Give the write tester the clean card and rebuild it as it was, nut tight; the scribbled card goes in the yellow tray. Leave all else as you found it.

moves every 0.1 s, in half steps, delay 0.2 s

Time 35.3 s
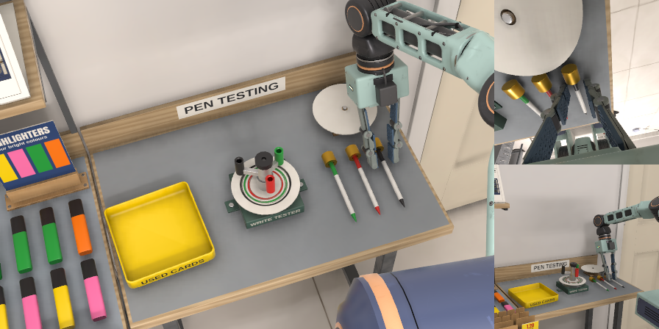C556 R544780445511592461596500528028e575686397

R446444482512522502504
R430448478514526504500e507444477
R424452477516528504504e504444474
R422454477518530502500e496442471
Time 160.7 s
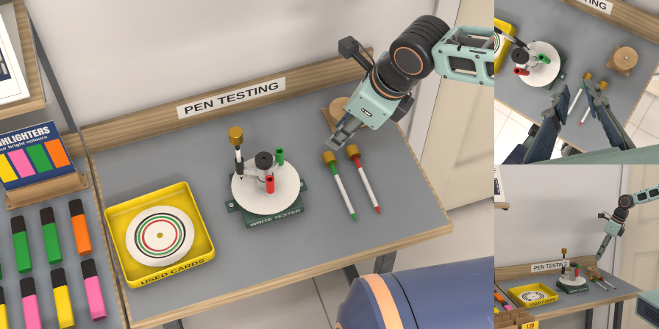C556 R523750436470594519554500584028e603653366

R513520506483526479500
R513520506482526481500
R515520508480524481500
R515522508478524481500
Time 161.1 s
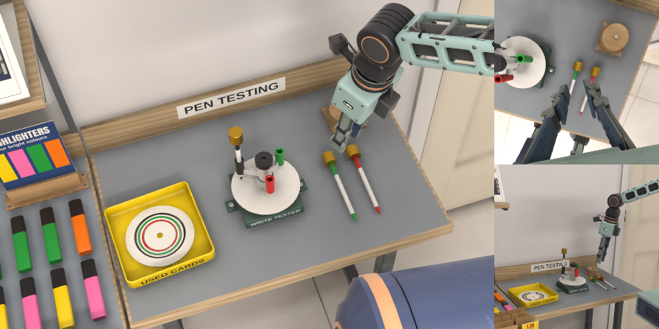C556 R526754437491599509571500570028e589652374

R515520506478526483500
R515520508480524485500
R515522508478524485500
R515526508478526487500
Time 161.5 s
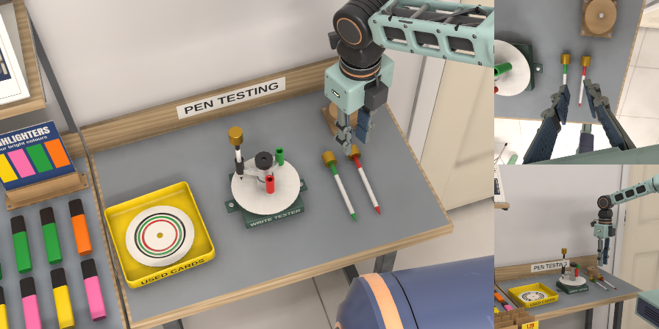C556 R529759439504600493583501555028e580659383

R511532508477524489500
R509538507475524489500e468570544
R503540506477522491500e469570538
R501536504483518494500e474556527
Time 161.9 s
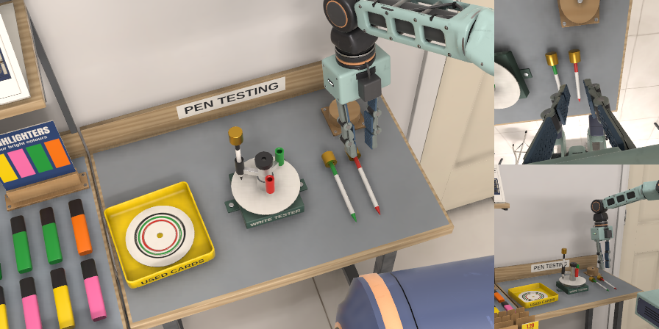C556 R532765441510596474592501539028e572672392

R500522502491510495500e484536516
R500510500e493514507
hold
hold
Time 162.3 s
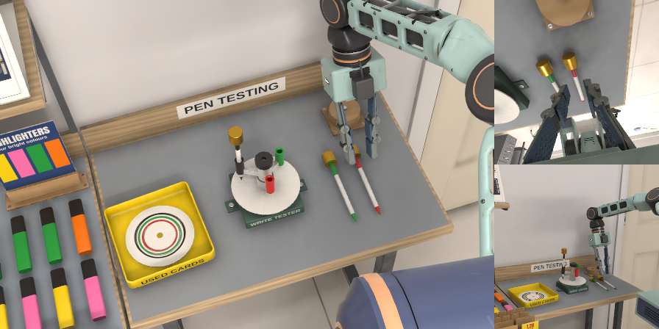C556 R533771441511592461596500528028e568680397

hold
R500520500500502500500
R500538500
R500542500
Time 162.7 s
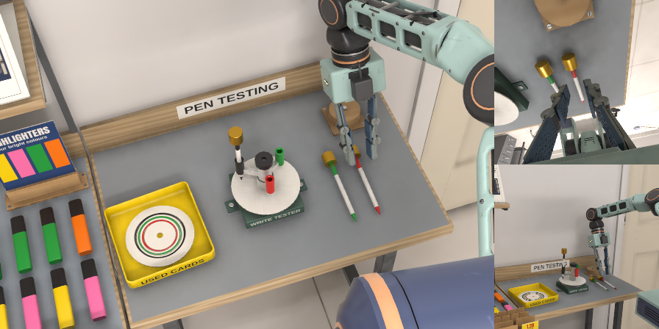C556 R533772441511592462596500528028e568681397

R500534500
R500520500
hold
hold
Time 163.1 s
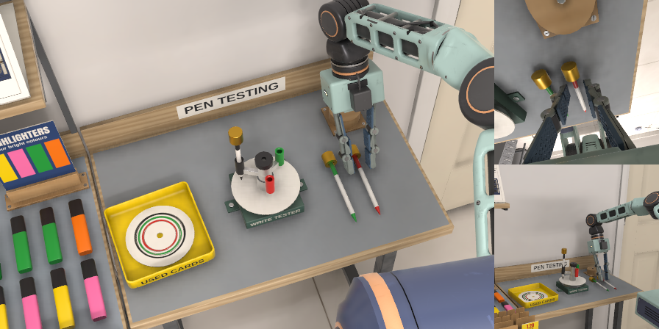C556 R533780441511592461596500527028e568685398

R500498500500502500472
hold
hold
hold
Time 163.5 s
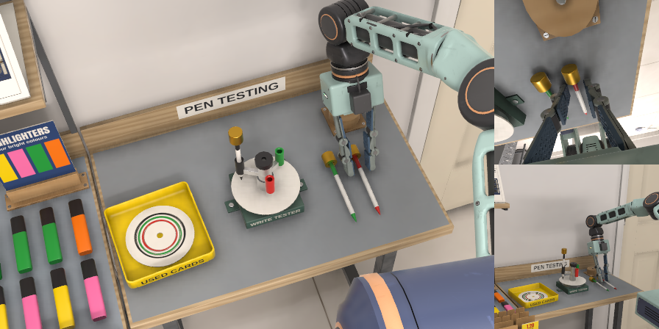C556 R533780441511592461596500527028e568685398

hold
hold
hold
hold
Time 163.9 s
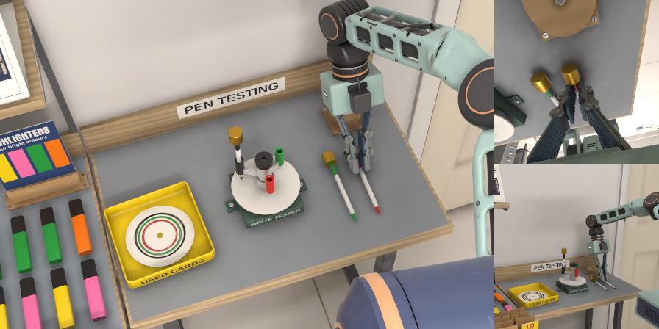C556 R533780441511592461596500527007e568685398

R500476500504496503500
R500450498510492503500
R499430494515484506500
R495426489521478507500e536422459
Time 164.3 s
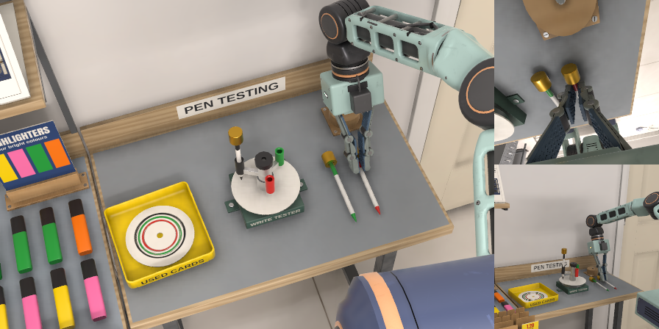C556 R533777441511592463596500528007e569679396

R492434487523474509500e539424453
R490444483523474511500
R488454482520474513500
R487458480520474515500
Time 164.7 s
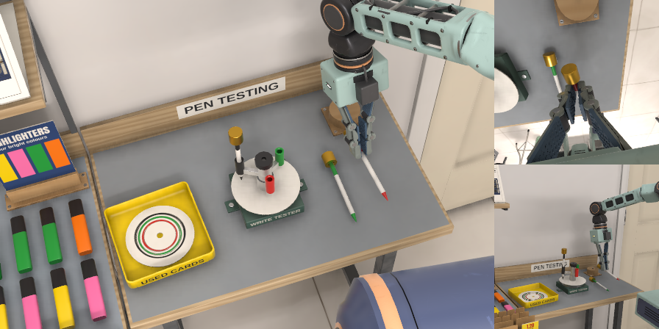C556 R531762439510598481590500544007e577662386

R485460480520474515500
R485460480520474515500
R486462482520472517500e544466447
R488462482518472519500e550474448
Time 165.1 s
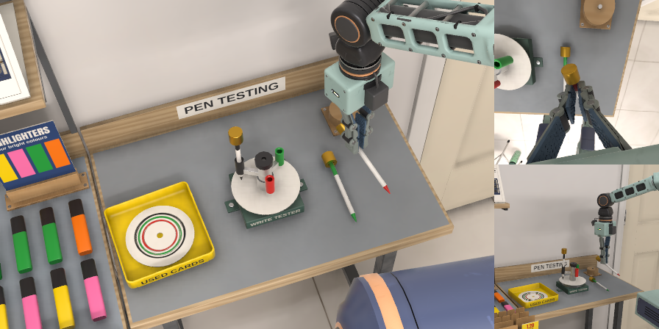C556 R528753434501600499579500562007e584650374

R490460483515474520500e550480448
R486460482515474520500e553488451
R488462482515474520500
R488464482515474522500
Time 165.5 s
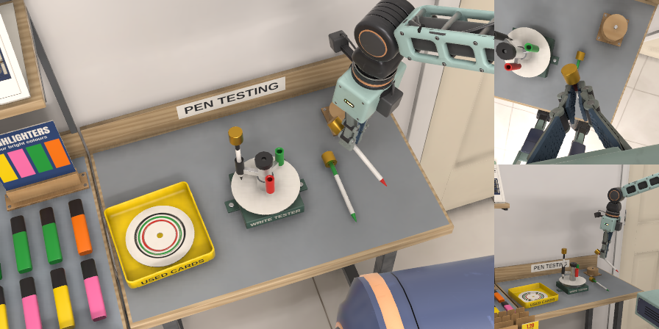C556 R526746431488599510566500575007e592646365

R488464484513472524500
R488462484511472524500
R488466486509472523500
R484468486509472523500
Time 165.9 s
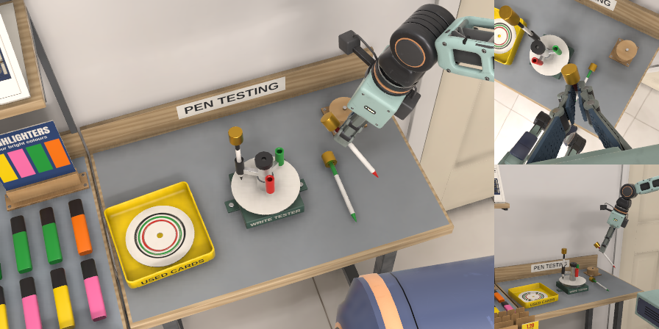C556 R523736427467593518547500588007e608649355

R475476489509472523500
R467484491507472523500
R461490493505472525500
R456496494503470525500
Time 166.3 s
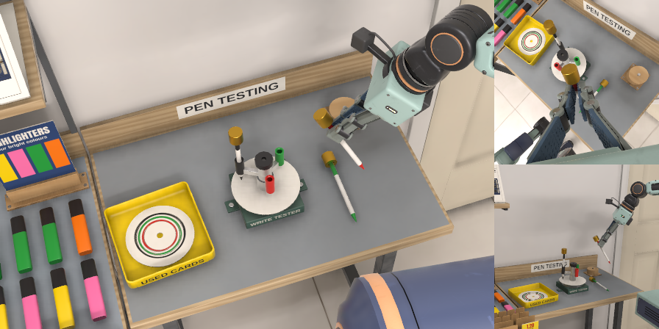C556 R518730424448584515527500596007e620661355

R452500495503470523500e515588551
R452502497501472520500
R460502497502476518500
R470500498500484514500
